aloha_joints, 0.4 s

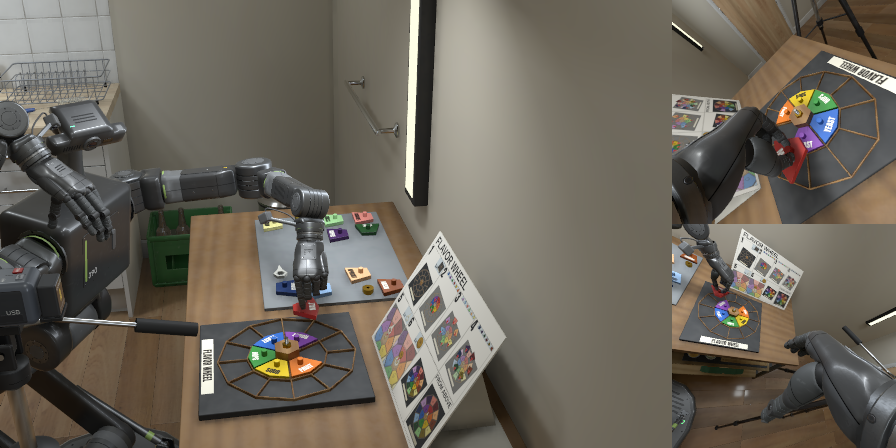R joints 165 64 -80 115 119 -115 58, 266 -275 394, -1 1 -100, 100 0 -1, 96, tips 15 -12 123, 21 106 124, 4 106 125, -13 107 122, -28 104 102. L joints 103 24 -85 71 109 -65 -29, 594 29 106, -1 1 -100, -28 96 1, 2, tips 15 -34 124, 16 -57 125, 6 -45 63, -11 -43 56, -22 -42 51. Torso joints 185. Base. Camera 1083 -1360 997, -26 87 -43, 96 28 -1
[1.806, 0.425, -1.482, 1.248, 1.896, -1.137, -0.500, 0.02, 0.015, -0.034, 0.124, 0.016, -0.057, 0.125, 0.006, -0.045, 0.063, -0.011, -0.043, 0.056, -0.022, -0.042, 0.051, 2.874, 1.116, -1.405, 1.999, 2.071, -2.015, 1.020, 1.00, 0.015, -0.012, 0.123, 0.021, 0.106, 0.124, 0.004, 0.106, 0.125, -0.013, 0.107, 0.122, -0.028, 0.104, 0.102, 0.185, 0.000, 0.000, 0.000]

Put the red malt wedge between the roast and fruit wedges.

[1.789, 0.161, -1.492, 0.927, 1.881, -1.109, -0.544, 0.00, 0.016, -0.045, 0.121, 0.018, -0.047, 0.122, 0.006, -0.045, 0.063, -0.011, -0.043, 0.055, -0.022, -0.042, 0.051, 2.874, 1.114, -1.405, 2.000, 2.073, -2.013, 1.024, 1.00, 0.015, -0.012, 0.123, 0.021, 0.106, 0.124, 0.004, 0.106, 0.125, -0.013, 0.107, 0.122, -0.028, 0.104, 0.102, 0.186, 0.000, 0.000, 0.000]
